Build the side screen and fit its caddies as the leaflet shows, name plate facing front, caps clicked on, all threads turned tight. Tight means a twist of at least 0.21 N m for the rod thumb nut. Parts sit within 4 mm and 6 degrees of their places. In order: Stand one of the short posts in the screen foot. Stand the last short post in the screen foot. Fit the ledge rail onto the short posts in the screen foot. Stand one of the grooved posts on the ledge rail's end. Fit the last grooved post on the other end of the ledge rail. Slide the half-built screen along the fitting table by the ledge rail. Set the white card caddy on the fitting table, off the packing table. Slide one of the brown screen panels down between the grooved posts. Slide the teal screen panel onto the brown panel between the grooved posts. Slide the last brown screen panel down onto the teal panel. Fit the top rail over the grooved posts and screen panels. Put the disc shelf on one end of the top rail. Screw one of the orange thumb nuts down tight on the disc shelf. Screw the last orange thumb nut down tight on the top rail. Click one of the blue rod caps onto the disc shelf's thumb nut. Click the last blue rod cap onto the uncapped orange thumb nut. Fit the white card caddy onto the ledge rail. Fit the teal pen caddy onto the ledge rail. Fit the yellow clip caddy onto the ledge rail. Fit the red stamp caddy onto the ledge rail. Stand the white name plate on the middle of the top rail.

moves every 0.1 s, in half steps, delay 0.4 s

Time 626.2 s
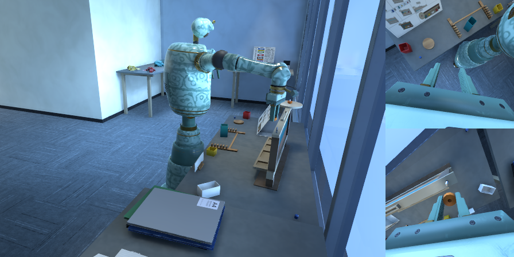C520 R601595541500600501443501418028e540532578 L555590809520588456409500458046e473538846

hold
hold
hold
hold
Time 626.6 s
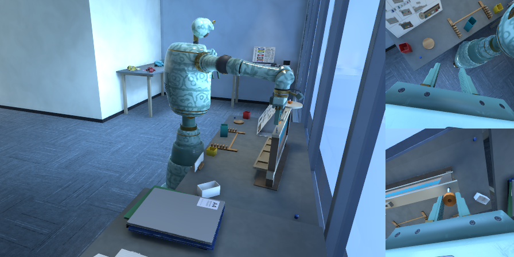C520 R604597539500600500456500410028e544536578 L555590809520588456409500458046e473538846

hold
R499498498
R496498498
hold
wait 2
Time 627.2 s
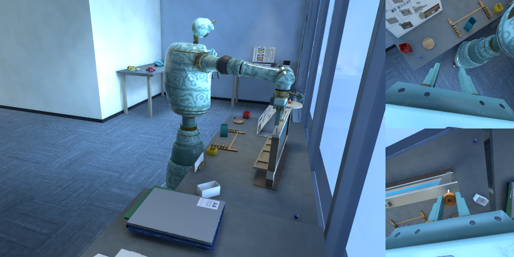C520 R604598539500600500457500410028e544536578 L555590809520588456409500458046e473538846

R503506500
R506512501502498499500
R505512504
R504510502500500497500
hold
